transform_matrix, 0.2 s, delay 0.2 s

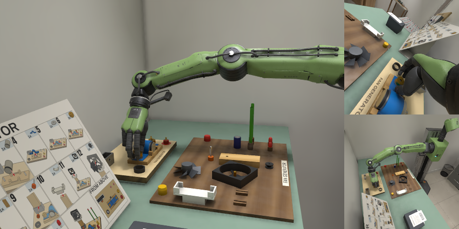R 343 -729 58, 1 -4 -100, 97 24 0, 33, tips 15 23 124, 24 70 126, 6 71 125, -10 40 66. Base. Camera 1083 -176 428, -83 -48 -27, -49 87 -3
matrix: -0.240 0.971 0.012 0.343 0.970 0.240 -0.038 -0.729 -0.040 0.003 -0.999 0.058; gripper: 0.033; thumb: 0.015 0.023 0.124; index: 0.024 0.070 0.126; middle: 0.006 0.071 0.125; ring: -0.010 0.040 0.066
base: 0.000 0.000 0.000

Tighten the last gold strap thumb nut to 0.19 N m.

matrix: -0.630 0.749 0.203 0.341 0.714 0.662 -0.226 -0.728 -0.304 0.003 -0.953 0.058; middle: 0.006 0.071 0.124
